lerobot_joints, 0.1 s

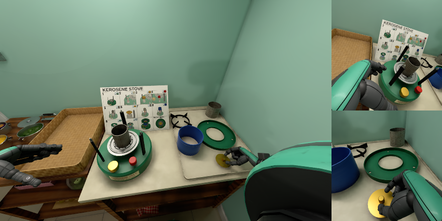R joints -45 12 48 115 81 -47 -1, 253 -462 40, 40 51 -76, 78 -62 0, 17, tips 15 24 124, 15 69 125, 7 44 74, -10 40 66, -21 39 59. L joints 0 33 21 122 83 -82 29, 400 219 242, -15 -79 -59, -99 11 10, 96, tips 15 12 123, 21 -106 124, 4 -106 125, -13 -107 122, -28 -104 102. Torso joints 311. Base. Head -23 35. Camera 108 -35 580, 72 -33 -61, -40 -92 2
{"right_j1.pos": -44.5, "right_j2.pos": 11.7, "right_j3.pos": 47.9, "right_j4.pos": 114.9, "right_j5.pos": 81.1, "right_j6.pos": -47.2, "right_j7.pos": -1.1, "right_grip.pos": 18, "right_thumb_x.pos": 15.4, "right_thumb_y.pos": 24.0, "right_thumb_z.pos": 124.4, "right_index_x.pos": 14.9, "right_index_y.pos": 69.0, "right_index_z.pos": 125.5, "right_middle_x.pos": 6.7, "right_middle_y.pos": 43.9, "right_middle_z.pos": 74.3, "right_ring_x.pos": -9.9, "right_ring_y.pos": 39.9, "right_ring_z.pos": 66.0, "right_little_x.pos": -21.2, "right_little_y.pos": 38.9, "right_little_z.pos": 59.3, "left_j1.pos": -0.3, "left_j2.pos": 33.2, "left_j3.pos": 20.5, "left_j4.pos": 122.3, "left_j5.pos": 82.8, "left_j6.pos": -82.4, "left_j7.pos": 29.2, "left_grip.pos": 100, "left_thumb_x.pos": 15.1, "left_thumb_y.pos": 12.0, "left_thumb_z.pos": 123.1, "left_index_x.pos": 21.1, "left_index_y.pos": -105.7, "left_index_z.pos": 124.2, "left_middle_x.pos": 4.0, "left_middle_y.pos": -106.2, "left_middle_z.pos": 125.3, "left_ring_x.pos": -12.5, "left_ring_y.pos": -106.9, "left_ring_z.pos": 121.5, "left_little_x.pos": -28.1, "left_little_y.pos": -104.4, "left_little_z.pos": 102.2, "t1.pos": 310.6, "forward.pos": 0.0, "left.pos": 0.0, "turn_left.pos": 0.0, "pan.pos": -23.4, "tilt.pos": 34.5}

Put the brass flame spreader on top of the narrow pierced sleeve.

{"right_j1.pos": -45.5, "right_j2.pos": 13.0, "right_j3.pos": 45.1, "right_j4.pos": 114.3, "right_j5.pos": 80.9, "right_j6.pos": -43.7, "right_j7.pos": -0.7, "right_grip.pos": 18, "right_thumb_x.pos": 15.3, "right_thumb_y.pos": 24.0, "right_thumb_z.pos": 124.4, "right_index_x.pos": 15.5, "right_index_y.pos": 69.1, "right_index_z.pos": 125.5, "right_middle_x.pos": 6.6, "right_middle_y.pos": 43.8, "right_middle_z.pos": 74.2, "right_ring_x.pos": -10.0, "right_ring_y.pos": 39.6, "right_ring_z.pos": 66.0, "right_little_x.pos": -21.0, "right_little_y.pos": 39.5, "right_little_z.pos": 58.4, "left_j1.pos": -0.3, "left_j2.pos": 33.2, "left_j3.pos": 20.5, "left_j4.pos": 122.2, "left_j5.pos": 82.7, "left_j6.pos": -82.4, "left_j7.pos": 29.1, "left_grip.pos": 100, "left_thumb_x.pos": 15.0, "left_thumb_y.pos": 12.0, "left_thumb_z.pos": 123.1, "left_index_x.pos": 21.1, "left_index_y.pos": -105.6, "left_index_z.pos": 124.2, "left_middle_x.pos": 4.0, "left_middle_y.pos": -106.2, "left_middle_z.pos": 125.3, "left_ring_x.pos": -12.6, "left_ring_y.pos": -106.9, "left_ring_z.pos": 121.5, "left_little_x.pos": -28.1, "left_little_y.pos": -104.4, "left_little_z.pos": 102.2, "t1.pos": 310.7, "forward.pos": 0.0, "left.pos": 0.0, "turn_left.pos": 0.0, "pan.pos": -23.4, "tilt.pos": 34.5}
